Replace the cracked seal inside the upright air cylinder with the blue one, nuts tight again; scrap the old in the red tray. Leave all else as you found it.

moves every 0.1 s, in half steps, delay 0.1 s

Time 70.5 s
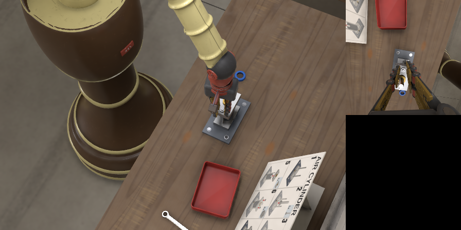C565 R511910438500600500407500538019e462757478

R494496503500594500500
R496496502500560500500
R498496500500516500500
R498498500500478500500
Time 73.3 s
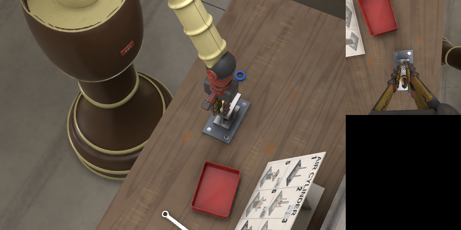C565 R512910438500600500409500541014e462756478

R502498500500376500500
R502498502500382500515
R502498502500406500505
R500498502500438500500
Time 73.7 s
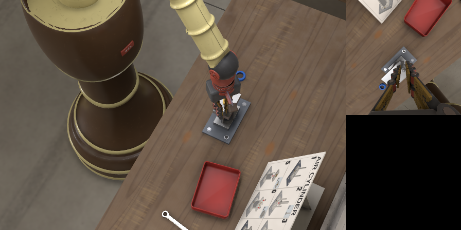C565 R513910438500600500412500452014e463757478

R498498502500468500500
hold
hold
hold
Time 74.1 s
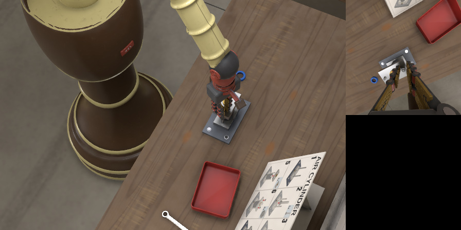C565 R513910438500600500420500440019e463757478

hold
hold
R496496500500514498500
R496496500500534498500
R494496498500572500500
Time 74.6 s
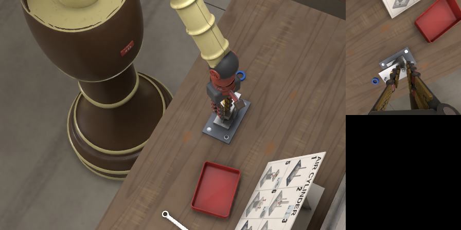C565 R513910438500600500416501446019e463757478

R492496497500604500500
R490496499500620500500
R490496501500624500500
R490496503500624500500
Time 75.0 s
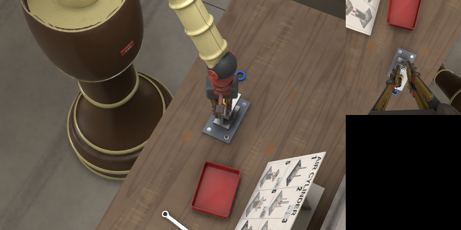C565 R512910438500600500401500516019e462757478

R492496503500618500491
R494498503500592500500
R496498502500560500500
R496498500500518500500
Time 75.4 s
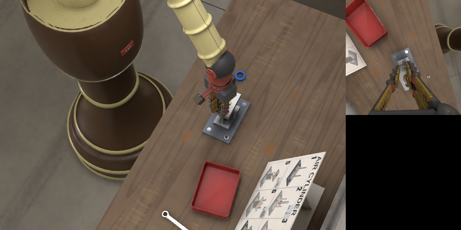C565 R511910438500600500442500581016e462756478

R498496498500478500500
R498496498500432500500
R500496498500396500500
R502496498500378500500
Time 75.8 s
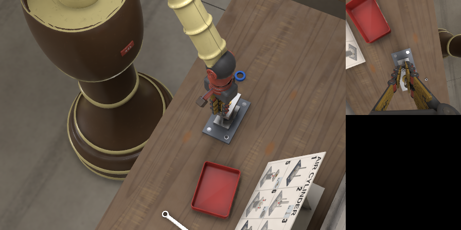C565 R511910438500600500420500560013e462756478

R502496498500376500500
R504496500500376500500
R502496502500382500506
R502496502500406500500
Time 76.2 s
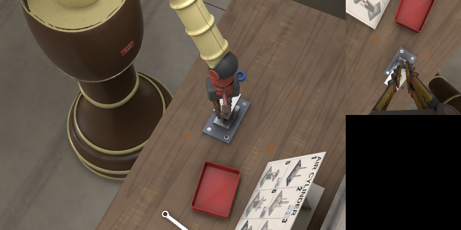C565 R513910438500600500403500476012e462757478

R500496502500440498500
R498496500500482498500
R494496499500522500500
R494496498500568500500
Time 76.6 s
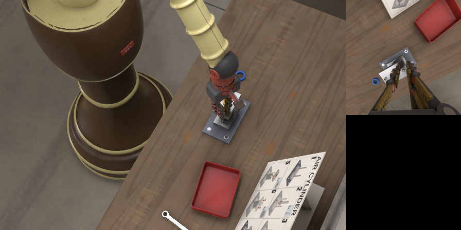C565 R513910438500600500416500446019e462757478

R492498497500604500500
R492498499500622500500
R490496501500624500500
R490496503498624500500
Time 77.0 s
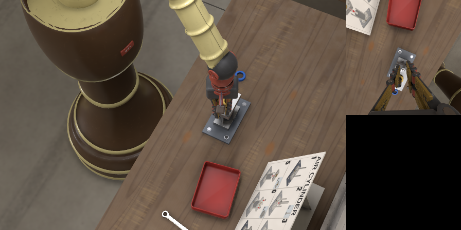C565 R512910438500600500401500516019e462757478

R492496503498618500492
R494498503500594500500
R496496502500560498500
R496498500500518500500
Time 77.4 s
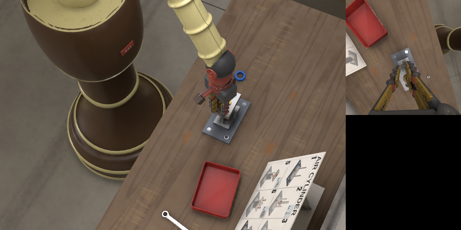C565 R511910438500600500439500579019e462756478

R498496498500478500500
R498496498500432500500
R500496498500396500500
R502496498500378500496
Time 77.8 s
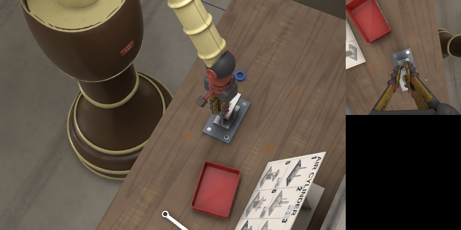C565 R511910438500600500414500551014e462756478

R502496498500376500505
R504496500500376500500
R504496502500382500514
R502496502500406500505
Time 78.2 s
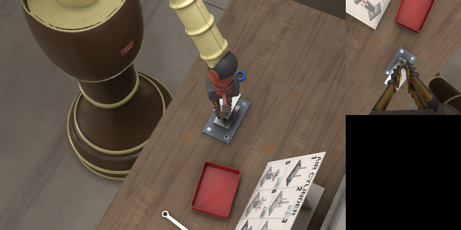C565 R513910437500600500403500476014e462757478

R500496502500440500500
R498496500500484500500
R496496500500522498500
R494498498500568498500
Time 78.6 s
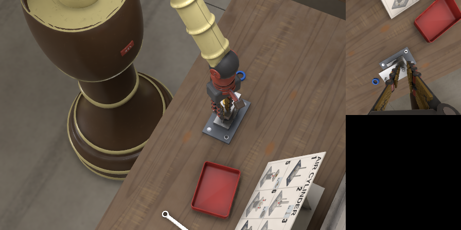C565 R513910438500600500416500446019e463757478

R490498499500604500500
R490496499500622500500
R490496501500624500500
R492496501500624500500
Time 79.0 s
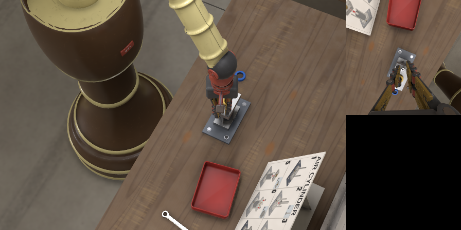C565 R512910438500600500401500516019e462757478

R492498503500618500491
R494496503500592500500
R494496503500560500500
R496496500500518500500
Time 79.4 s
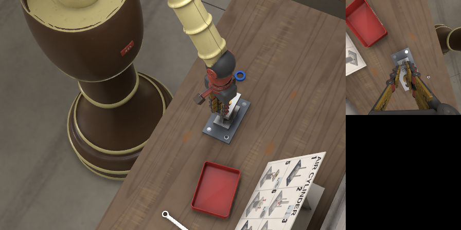C565 R511910438500600500442500581017e461756478

R498498498500478500500
R498498498500432500500
R500498498500396500500
R502498498500378500500
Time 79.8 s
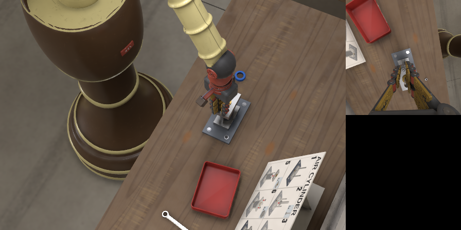C565 R511910438500600500420500560014e462756478

R502498498500376500500
R504498500500376500500
R502498502500382500515
R502498502500406500505
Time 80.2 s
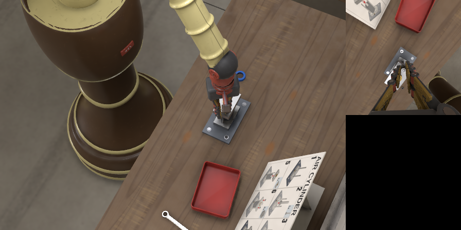C565 R513910438500600500406500466014e462757478

R500498502500440500500
R498498502500484500500
R496496498500522498500
R494496498500568498500
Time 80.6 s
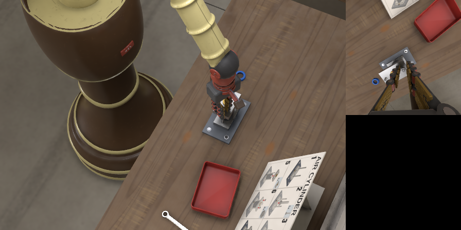C565 R513910438500600500416500446019e463757478

R492496497500604500500
R490496499500622500500
R490496501500624500500
R490496503500624500500
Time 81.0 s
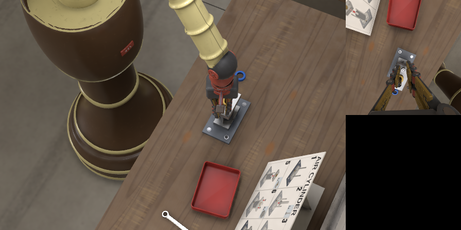C565 R512910437500600500401500517019e462757478

R492496503500618500491
R494498503500592500500
R496498502500560500500
R496496500500518500500
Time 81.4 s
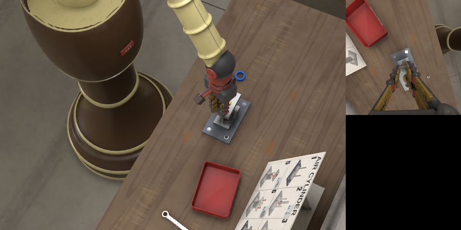C565 R511910438500600500439500579019e461756478

R498496498500478500500
R500496498500432500500
R502496498500396500500
R502496498500378500500
